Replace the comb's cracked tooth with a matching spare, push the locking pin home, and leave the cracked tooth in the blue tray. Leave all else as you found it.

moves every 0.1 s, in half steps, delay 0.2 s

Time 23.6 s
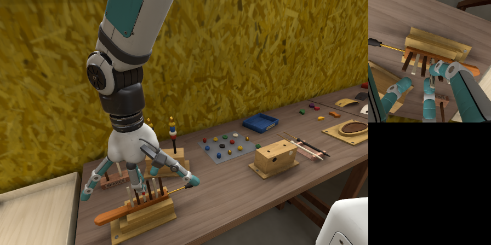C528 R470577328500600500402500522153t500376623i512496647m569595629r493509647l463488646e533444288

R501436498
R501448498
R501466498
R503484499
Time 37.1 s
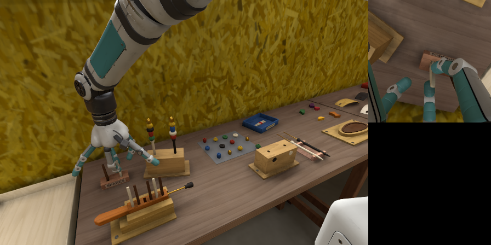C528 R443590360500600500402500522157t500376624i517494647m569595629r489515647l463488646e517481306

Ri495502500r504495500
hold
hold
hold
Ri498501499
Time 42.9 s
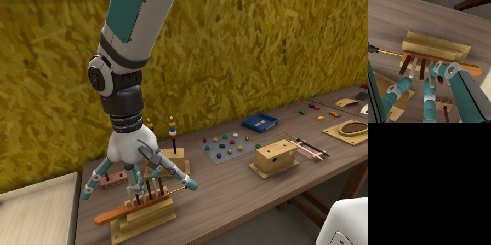C528 R469579328502600495404503529153t500376624i511496647m569595629r493510646l463488646e532447290

R501510498
R502508497
R504504498
hold
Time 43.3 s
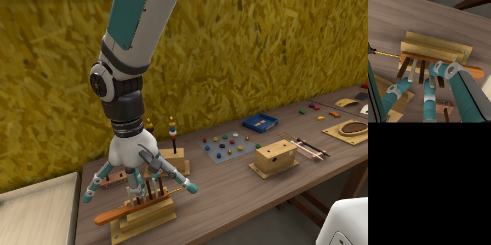C528 R469582328502600495404503529153t500376624i511496647m569595629r493510646l463488646e531448291

hold
hold
R501498498t500518515i508497500m497496504r495507500
Rt500531522m491487511
Ri508497500m490486512
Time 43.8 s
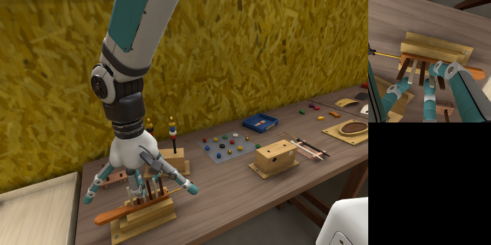C528 R469582328502600495404503529153t500376624i511496647m569595629r493510646l463488646e531448291

Rt500532515i508498500m489485511r495507500
Rt500526508i507499500m489485509r496505500
Rt500522505i504499500m489484508r497503501
Rt500516501m488484506
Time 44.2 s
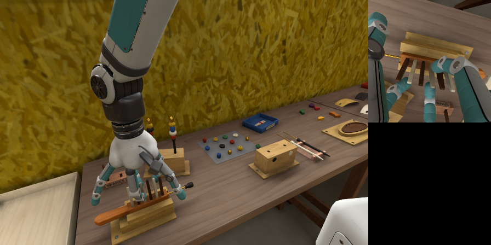C528 R469582328502600495404503529127t500408646i519493646m560582640r488517646l463488646e530448291

Rt500514499m488484505
Rt500514498m490487503
Rt500514497m492489501
Rt500513496m494492500
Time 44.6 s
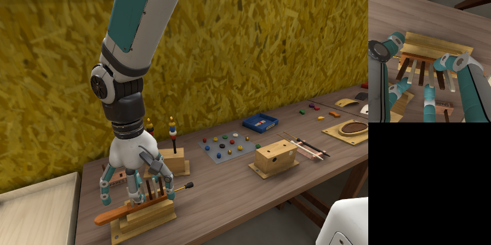C528 R469582328502600495404503529101t500431651i523492646m548566648r485520646l463488646e530448291

Rm495493499
Rt500502499i511497501m506509497r494509500l501500501
R503486499t500502500i511497500m505507497l503501500
R503474499t500505500m503505497r494508500
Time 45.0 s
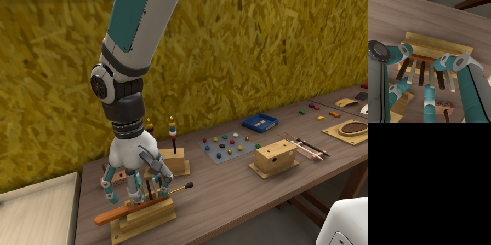C528 R469582328502600495404503529077t500450647i523492646m538552650r485520647l463488646e530448291

R505456499499500502500t500509500m498497499
R513448501498502503500t500511500m495493500l501500500
R529458510491508511500t500505500m494491500
R545476518484512519500t500505500m493490500
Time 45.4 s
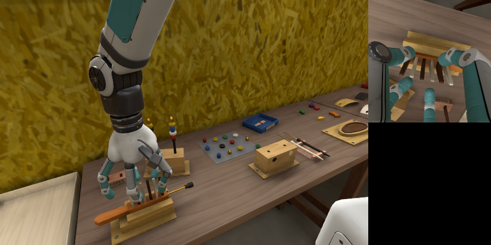C528 R469579328501600495404503529086t500453647i533489646m542558647r480528647l465489646e533446290

R559488526481516524500t500503500m493491500
R564494526481518528500m493491500
R565496524478518529500t500502500m493491500
R562498525479516527500m493490500
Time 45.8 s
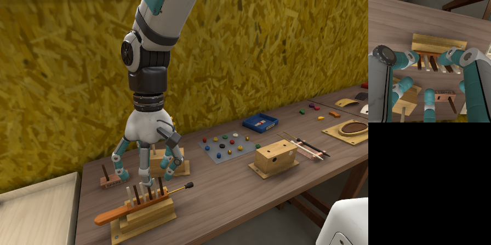C528 R477571331488598486407494537072t500462647i534489646m534547647r479529647l466489647e542440292

R560506524479516527500m493490500
R555512521479518527500m493490500
R548520517479518527500t500503499i496501499m499498499r503496499l504501499
R542528516481518528500t500499500i500500501m497496500r501500500l499500500
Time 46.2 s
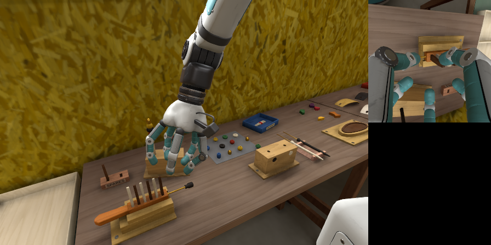C528 R488571336469592475414484548063t500464647i534489646m527538647r479529647l466489647e552438299

R540534515481518528500t500499500i501500500m498497500r500501500l499500500
R540534515479518527500r499502500
R539536512478518529500i501500500l499500500
R538536511481518528500
